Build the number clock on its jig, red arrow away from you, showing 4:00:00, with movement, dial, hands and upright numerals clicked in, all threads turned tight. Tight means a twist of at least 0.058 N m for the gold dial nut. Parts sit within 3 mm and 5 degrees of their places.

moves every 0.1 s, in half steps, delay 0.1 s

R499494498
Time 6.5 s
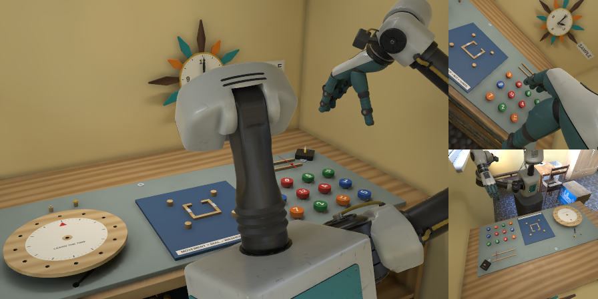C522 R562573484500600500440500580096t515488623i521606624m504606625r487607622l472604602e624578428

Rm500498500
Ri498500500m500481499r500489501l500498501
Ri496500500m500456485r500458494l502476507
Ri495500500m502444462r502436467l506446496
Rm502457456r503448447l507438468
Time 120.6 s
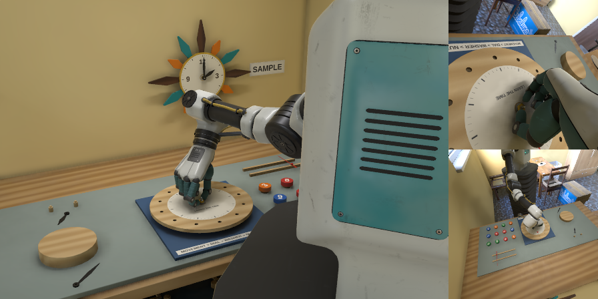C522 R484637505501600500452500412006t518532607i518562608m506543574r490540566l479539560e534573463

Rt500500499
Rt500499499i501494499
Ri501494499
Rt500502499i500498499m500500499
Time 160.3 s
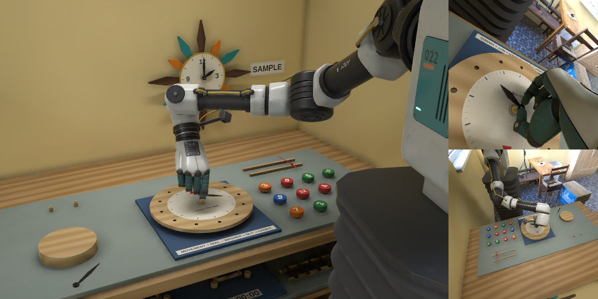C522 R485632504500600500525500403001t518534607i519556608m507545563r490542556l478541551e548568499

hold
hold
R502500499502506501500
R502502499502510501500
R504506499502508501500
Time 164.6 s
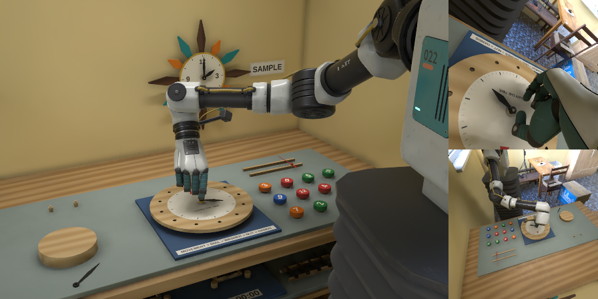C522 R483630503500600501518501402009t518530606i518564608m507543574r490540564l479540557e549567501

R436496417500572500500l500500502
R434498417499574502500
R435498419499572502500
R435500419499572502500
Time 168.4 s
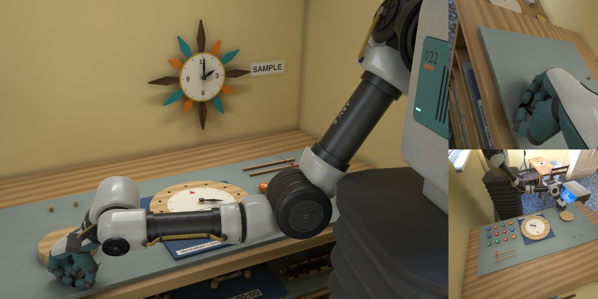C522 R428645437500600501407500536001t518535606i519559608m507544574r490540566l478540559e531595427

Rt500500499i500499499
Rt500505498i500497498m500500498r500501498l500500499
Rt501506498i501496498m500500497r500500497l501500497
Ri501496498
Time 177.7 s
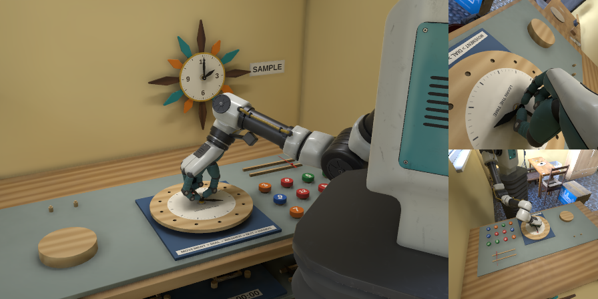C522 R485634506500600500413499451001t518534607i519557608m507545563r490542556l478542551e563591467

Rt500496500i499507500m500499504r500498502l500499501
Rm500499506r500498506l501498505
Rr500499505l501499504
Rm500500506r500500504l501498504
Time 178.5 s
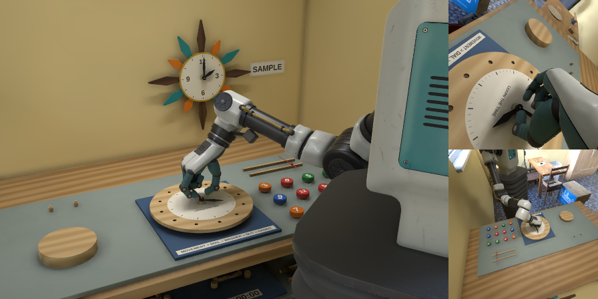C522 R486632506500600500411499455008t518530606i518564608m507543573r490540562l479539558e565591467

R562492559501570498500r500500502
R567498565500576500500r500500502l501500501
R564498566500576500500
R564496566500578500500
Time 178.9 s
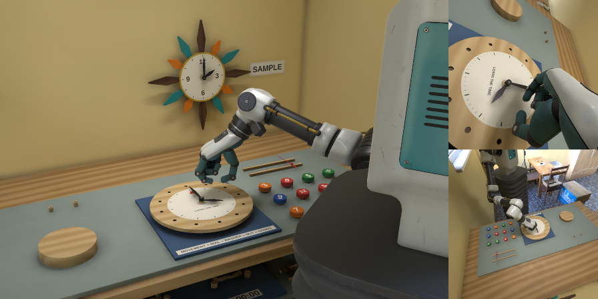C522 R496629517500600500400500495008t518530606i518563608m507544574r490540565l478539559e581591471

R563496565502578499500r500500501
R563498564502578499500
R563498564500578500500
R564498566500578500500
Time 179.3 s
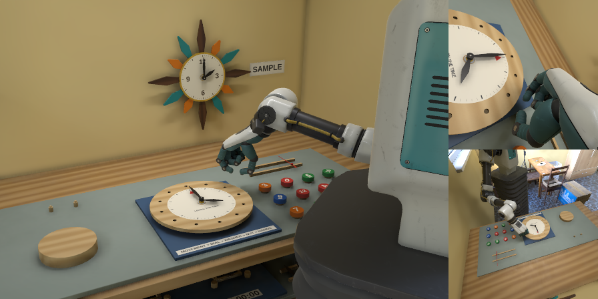C522 R509628531500600500411500546008t518530606i518563608m507544574r490540566l479539560e594590472

R566498568500578500500
R564498566501578498500
R564498566501580498500
R564498566501580498500
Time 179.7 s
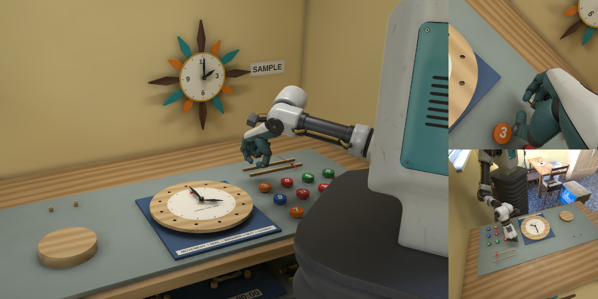C522 R522629544499600499447500585008t518530606i518563608m507544574r490540566l479539560e598588473

R564498566501578498500
R564496566501578498500
R565496564501578498500
R565498564501578498500
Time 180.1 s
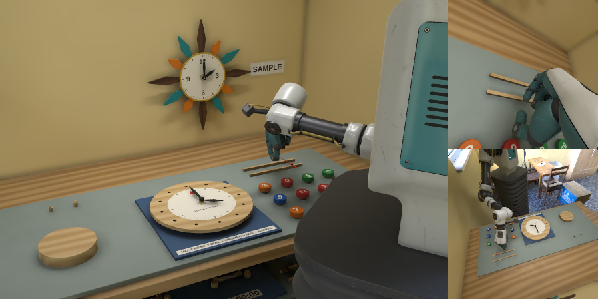C522 R535628558499600500497500600008t518530606i518563608m507544574r490540566l479539560e594587476

R563504564501576498500
R560514561500574500500
R545532546498560499500
R526552524498536499500
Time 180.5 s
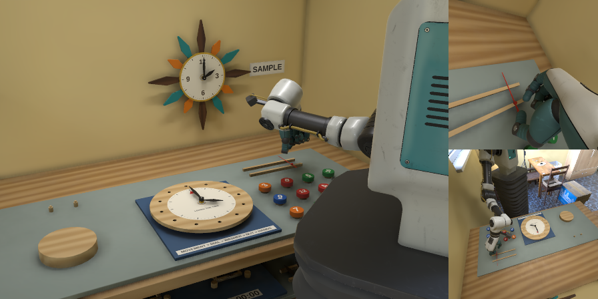C522 R548630571499600500547500588008t518530606i518563608m507544574r490540566l479539560e582583481

R509550505501514498500
R502530494501504498500
hold
hold
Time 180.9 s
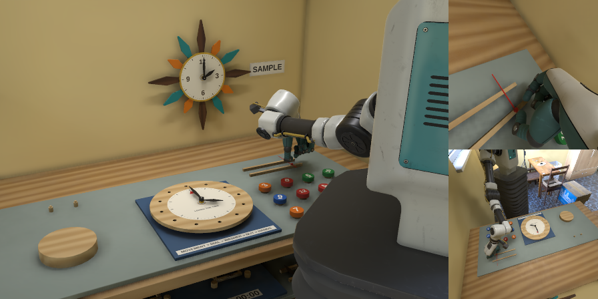C522 R551639575500600500561500580008t518530606i518563608m507544574r490540566l479539560e573581482

R501496496
hold
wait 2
R501494498
hold
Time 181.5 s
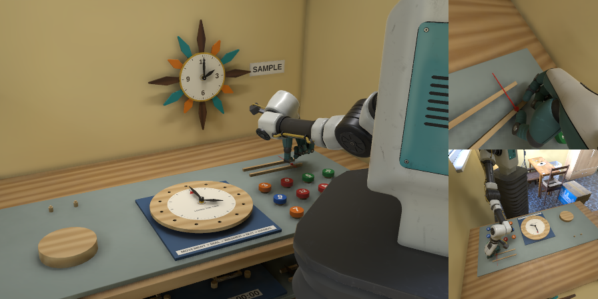C522 R551639575500600500561500579008t518530606i518563608m507544574r490540566l479539560e573581482

hold
hold
R501506496
R499514496
R499518496
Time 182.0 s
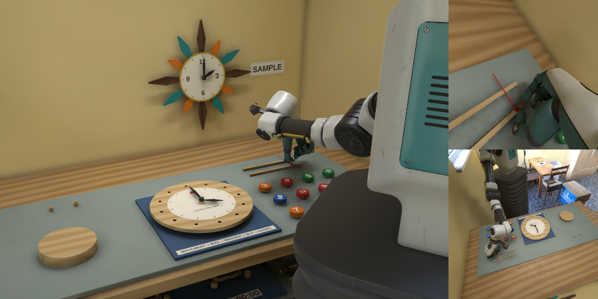C522 R551640575500600500561500579008t518530606i518563608m507544574r490540566l479539560e572580482

R499512496
R501506496
hold
hold
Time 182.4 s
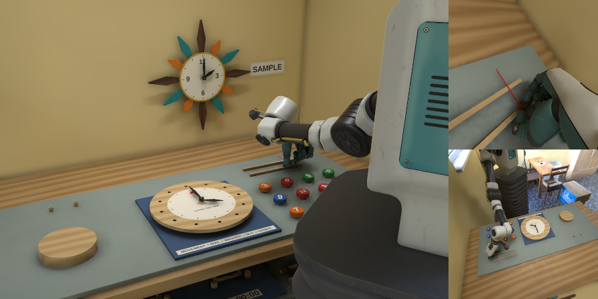C522 R551643575500600500561500579008t518530606i518563608m507544574r490540566l479539560e570580482

hold
Rt500505500i501495500
hold
Ri500494500
Rt500502500i500494500
Rt500501500i500495500
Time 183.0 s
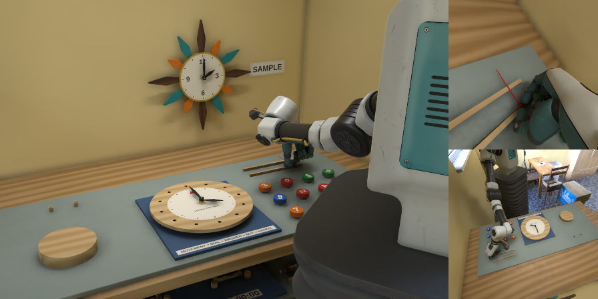C522 R551643575500600500561500579001t518535606i519559608m507544574r490540566l479539560e570580482

Rt500497500i501494499
Rt500499499i500498498
Rt501502498i501497498m500500498r500500498l500501498
R501492496t500504498i500499499m500500497r500500497l501500497
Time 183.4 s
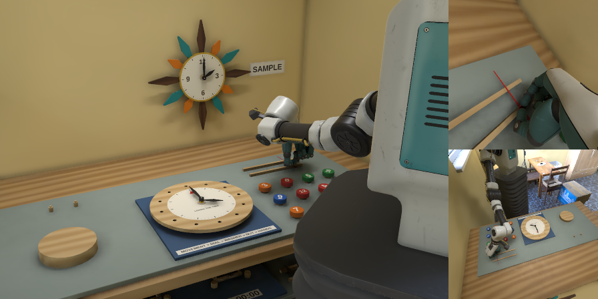C522 R551643575500600500561500579000t517533606i519553608m507544574r490540566l479539560e570580482

R501488498i500497499
R499470496t500504499i501496498m500500497r500500497l500500497
R494442490i501495498m500500497r500500497l500500497
R480426476t501505498i501495497m500500497
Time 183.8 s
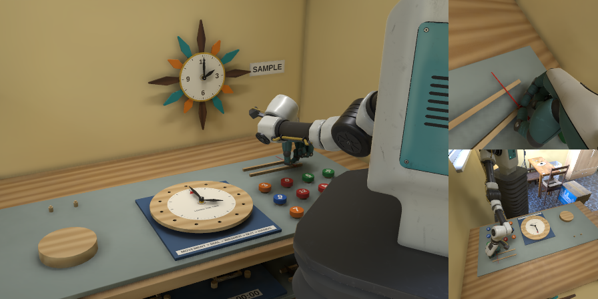C522 R551641575500600500561500579000t517535606i519553607m507544571r490540563l479539557e571580482

R460432451i501495497m500500497r500500497l501501498
R439456429t501506497m500500497l501501498
R428478417i501495497m500500497r500501497l500501498
R422492416
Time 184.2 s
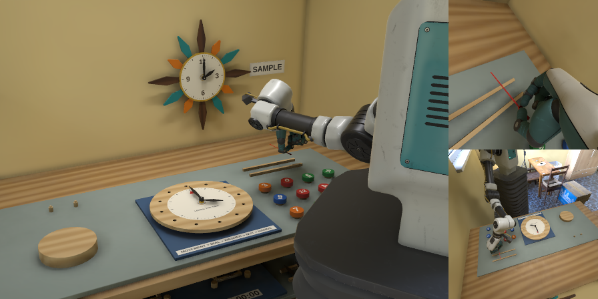C522 R544629567500600500561500579000t518535606i520552608m507544567r490540559l479540554e575584479

R422498416500500500500m500501497r500501498l500501498
R422498416
R424498414
R424496414r500501499l500501499
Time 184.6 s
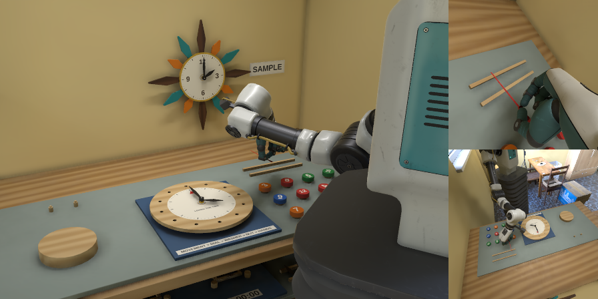C522 R529628551500600500561500579000t518535606i519552608m507545563r490541557l479541552e567590470

R423496414
R423496414
R424498414r499501499
R423498414
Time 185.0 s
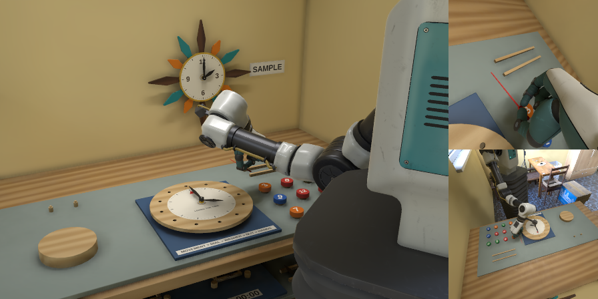C522 R513628534500600500561500579000t518535606i519552608m507545563r490542556l478542551e556593459

R422498416
R424498416
R424496414
R432504423
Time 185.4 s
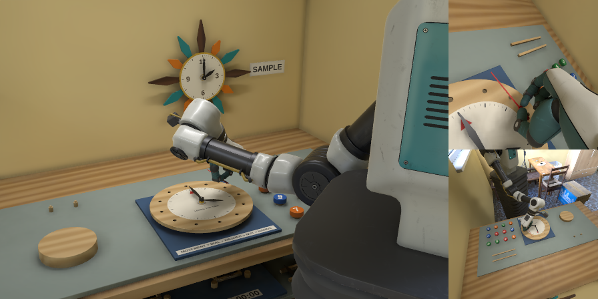C522 R498628518500600500561500579000t518535606i519552608m507545563r489543556l478542551e544592447

R450514442
R471518465
R488510484499500502500
R497500495
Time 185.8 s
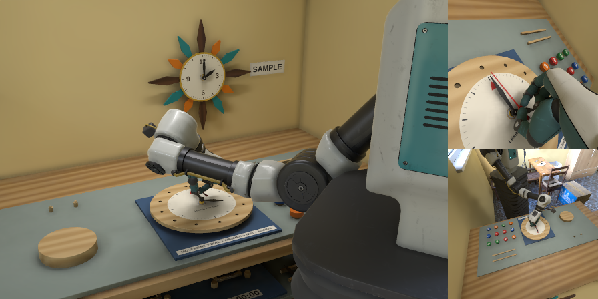C522 R487631506500600500561500579000t518535606i519552608m507545563r489543556l478542551e537590439

hold
hold
R503496497500506500500
R503496497500512500500
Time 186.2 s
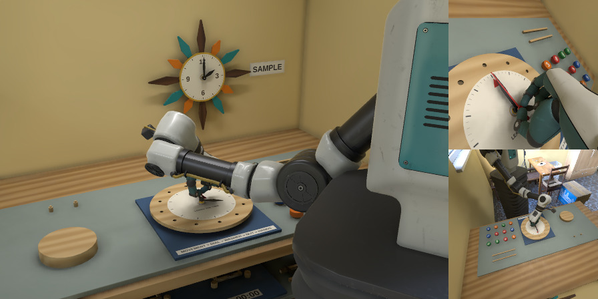C522 R487632506499600500561500579000t518535606i519552608m507545563r489543556l478542551e537590439

R502496499500516500500
R502498499502514501500
R503502497501510498500
R503506497
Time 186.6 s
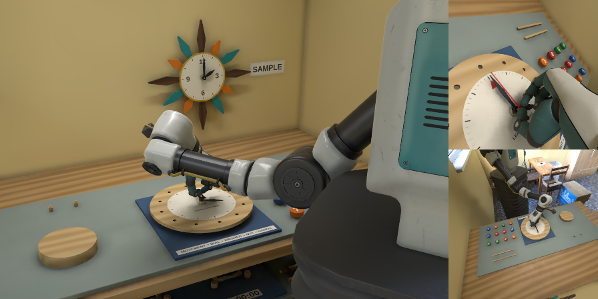C522 R487632506499600500568500574000t518535606i519552608m507545563r489543556l478542551e535588440

R501504498500500500500
R501504498
hold
hold
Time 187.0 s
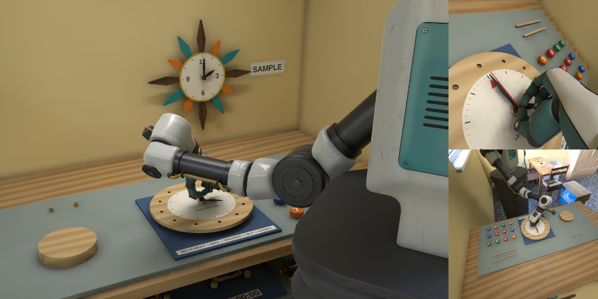C522 R487633505500600500569500573000t518535606i519552608m507545563r489543556l478542551e535588440

R501500498500502500500
R501502498
R501504498500502500500
R502508499
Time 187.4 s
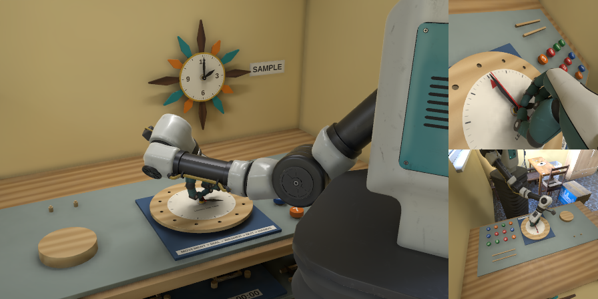C522 R487633505500600500569500572000t518535606i519553607m507545563r489543556l478542551e535588440

R502510499
R502512499
R502512499
R502514499
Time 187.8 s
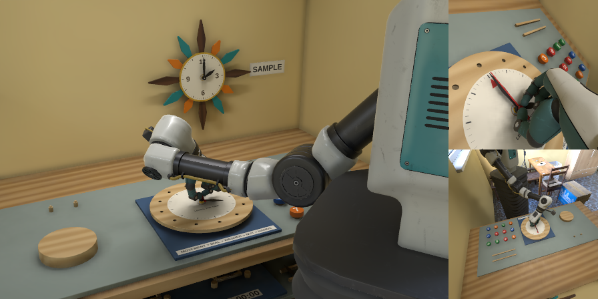C522 R487634505499600501570500572000t517535606i519553607m507545563r489543556l478542551e535588440

hold
R502512499
R502508499
R502502499
R502496499
R502492499
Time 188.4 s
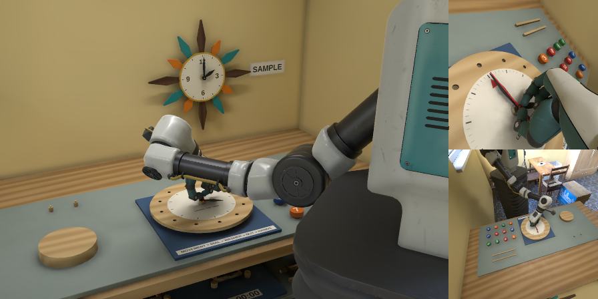C522 R487634505499600501570500572000t518535606i519553607m507545563r489543556l478542551e535588440

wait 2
Rt501505499i501496498
Rt500502499i500499499
Rt500499500i500501500
R501494498t500496500i500504500
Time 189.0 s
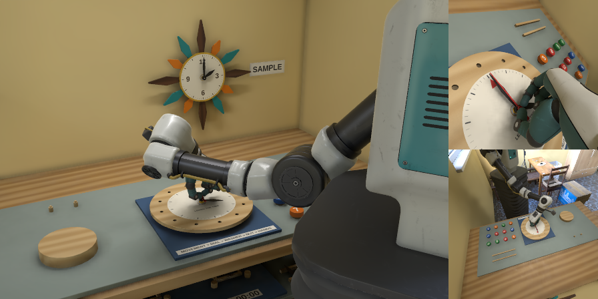C522 R487633505500600500570500572000t518535607i519552608m507545563r489543556l478542551e535588440

Rt500494500i500506500
Rt500492501i499510500m500499505r500500503l500498504
Rt500498500i498508500m500498507r500499503l500499503
Rt500501500m499498508r500498507l501498506
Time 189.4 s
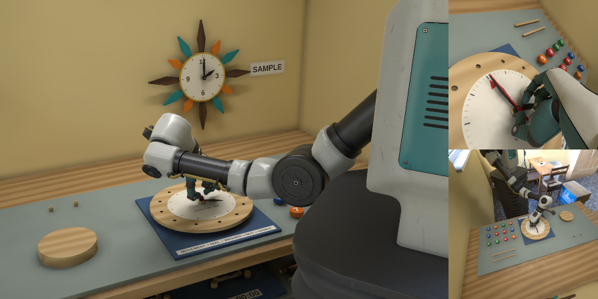C522 R487633506500600500570500572009t518528607i519560608m507544565r490542557l478541552e535588440

R501494498m499500506r500499504l501500503
R501480498m499501504r500500504l500500503
R502462499m500500502r500500502l500500502
R501454496m500500502r500500502
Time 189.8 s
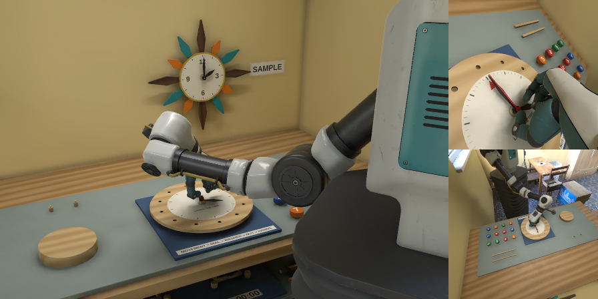C522 R487631506500600500570500572009t518530607i518564608m506543573r490541563l478540557e535588440

R501458496r500500502
R501474496m500501501r500500502l501500501
hold
R501496498r500499501
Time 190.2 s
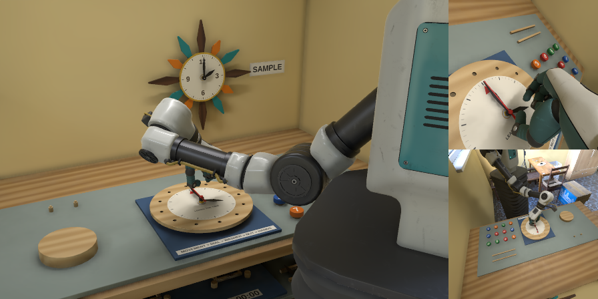C522 R487625505500600500570500572009t518530607i518564608m506543574r490541565l478540558e534587440

R501496498l500499501
hold
Rt500500501i500501502m500500501
Rt500493509i499509511m499501512
Rt500478517i501524517m499512533
Rt501466516i504535514m499541547
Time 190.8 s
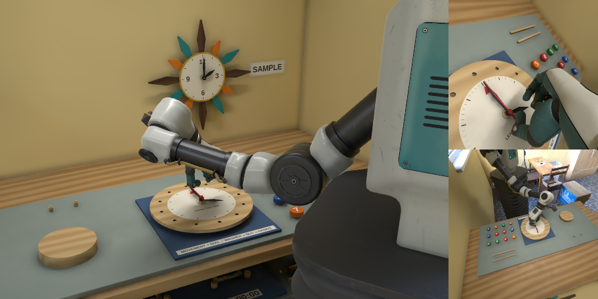C522 R487625505500600500570500572011t518529609i517566612m506543577r490540566l478539559e534587440

Rt500466508i503531505m500555539
Rt497478500i503517499m501550518
Rt497490498i504506499m501530503
hold
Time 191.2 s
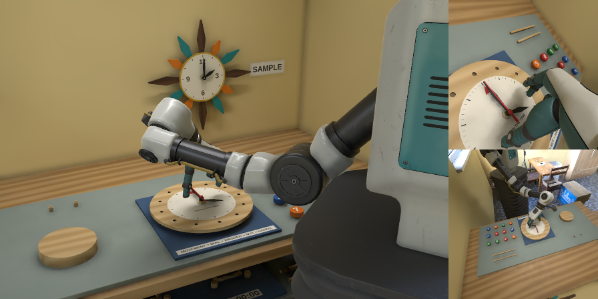C522 R487625505500600500570500572093t517491624i520604625m505594626r490540566l478539559e534587440

hold
R516498509500494500500t500511501i501490501m500489500
R533498522500488500500t500511501i500488500
R551500533500482500500t500514501i500489500m500489500
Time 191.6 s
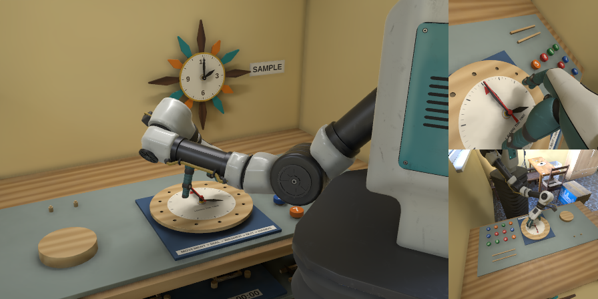C522 R488625506500600500569500573096t515490624i524602625m506604626r490540566l478539559e535588440

R558498539500478500500t500511500i500491499m500489500
R563500543500476500500t500512500i500488500m500488500
R562498545502476501500t500512500i500488500m500488500
R564500545502476501500t500506500i500499500
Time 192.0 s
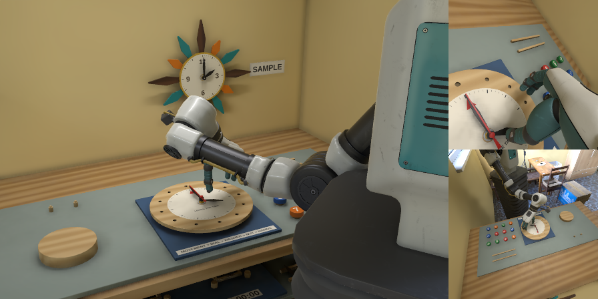C522 R499625514500600500558500582066t515507625i524587625m506588626r490540566l478539559e545594444

R564500545500476500500t500504500i500499500m500498499l501500499
R563500543500476500500i500496500m500495500l501500500
R562498545500476500500t500503500i500495500
R564498545502476501500t500499500i500499500m501499500
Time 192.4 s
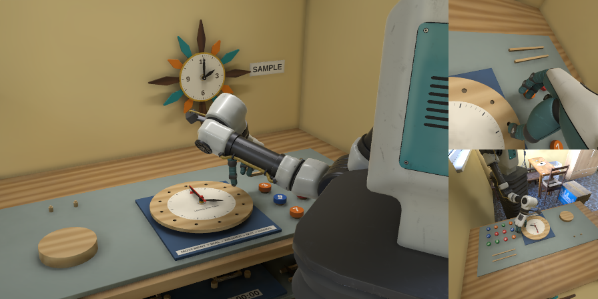C522 R511626523500600500544500590052t515514625i524581625m506581625r490540566l479539559e560598450

R563500543500478500500t500505500i500498500m500498500
R556512537500480500500t500502500m500499500
R545522531500484500500t500504500m500497500
R528534518502490501500t499500500m500499500
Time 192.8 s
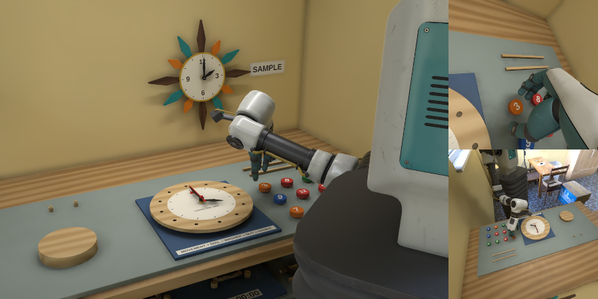C522 R523627532499600500529500596046t515517625i524577625m506577625r490540566l479539559e576598458

R512534508
R501524498500498500500t500499500m500501500
hold
hold
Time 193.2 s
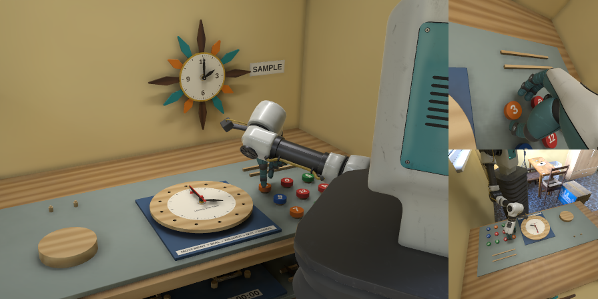C522 R527634535499600500524500597045t515517625i524577625m506576625r490540566l479539559e582599459

hold
R501514498t500506500i500494500m500494500
R500528500502502499500t500512500i500488500m500488500
R501526498t500506500i500494500m500494500
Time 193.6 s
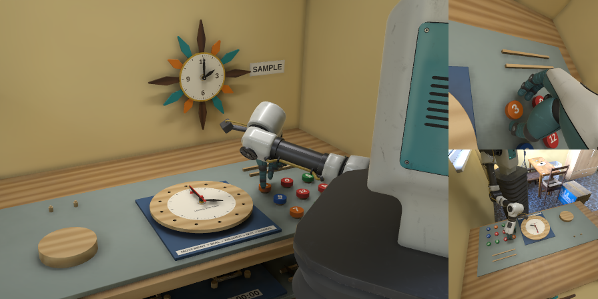C522 R527635535499600500524500597043t515517625i524576625m506576625r490540566l479539559e582599458

R498508499t500506499i500497499m500497499r500500499l500500499
Rt501509498i499497499m500497499r500500497l500500498
Rt501512497i499495499m500495498l501500497
Rt501510498r500500497
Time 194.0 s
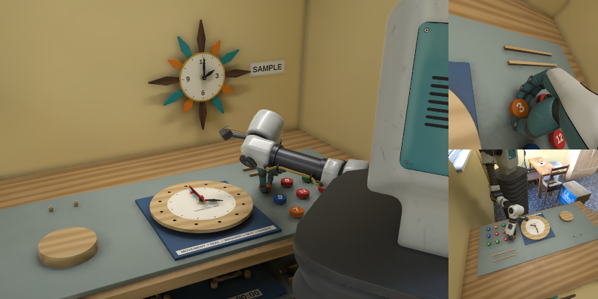C522 R527638535500600501525499597029t515525624i524569625m506569625r490540565l479539558e581599457

Rt500510498i499493499m500495499r500500497l501501497
R499492498
R499482498r500500497l500500498
R499458496m500495498r500501497l500500498
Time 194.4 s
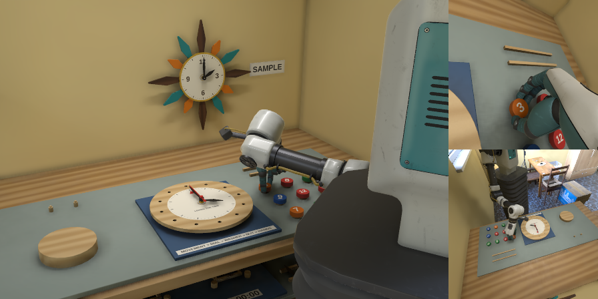C522 R527638535500600501525499597027t515526624i523568625m506568625r490540561l479540555e581599457

R494438492500502500500
R476436475500514500500
R455450452500524500500t501511497i500495498r500501498l500501498
R436470434500534500500
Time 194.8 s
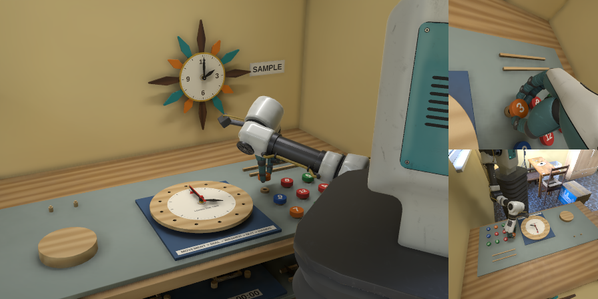C522 R525629533500600501528499596027t515526624i523568625m506568625r490541559l479540553e579599458

R429486428501536498500
R434496433499534498500i499495499r500501499l500501499
R447500444498528499500
R470500467500518500500
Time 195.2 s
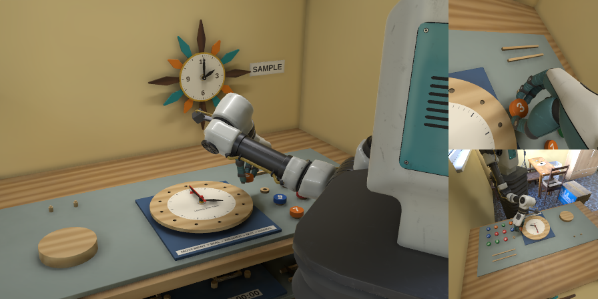C522 R512625520501600501549499587027t515526624i524568625m506568625r490541557l478541551e559599448

Rt502510498r499501499
R501496496500502500500
hold
hold
